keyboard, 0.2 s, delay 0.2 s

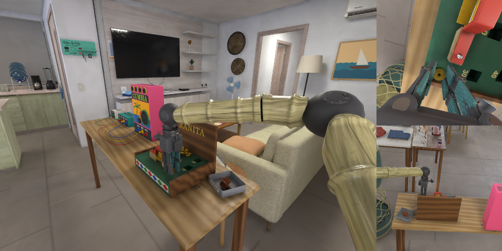R -69 388 637, 0 100 0, 76 0 65, 24. Base. Camera 433, 0 30 95, 100 0 0

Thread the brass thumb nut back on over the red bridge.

> a1 r15 w3 k1 q13 x4
